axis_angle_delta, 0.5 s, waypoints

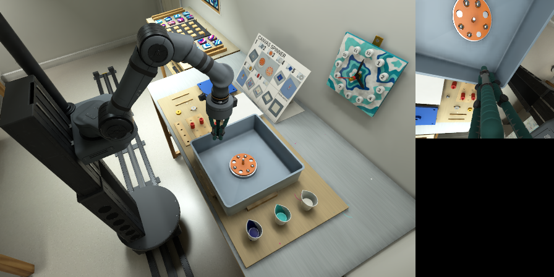R 480 -186 976, -10 0 -99, -43 -90 4, 15. Base. Camera 228 -768 1737, 21 60 -77, 90 -43 -9

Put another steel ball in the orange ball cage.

position: 2.6 -11.2 -3.2; rotation: 0.03 -0.94 0.35 4.9; gripper: 0.9
base: 0.0 0.0 0.0
